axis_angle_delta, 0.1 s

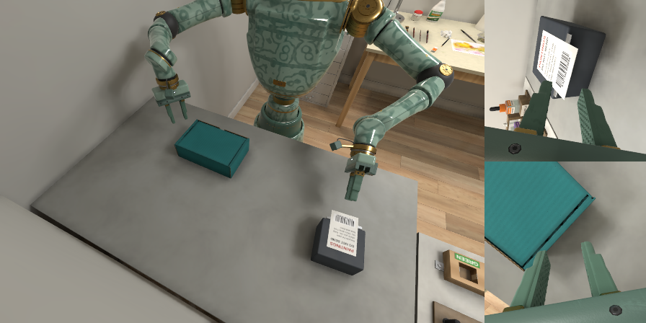R 575 -245 139, 11 12 -99, 80 -60 2, 36. L 624 380 107, 86 7 -50, -50 -4 -87, 30. Base. Camera 1048 219 707, -55 -25 -80, -41 91 0

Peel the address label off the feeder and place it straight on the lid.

right position: 0.0 0.0 -0.1
left position: 0.5 0.0 -0.3
base: 0.0 0.0 0.0
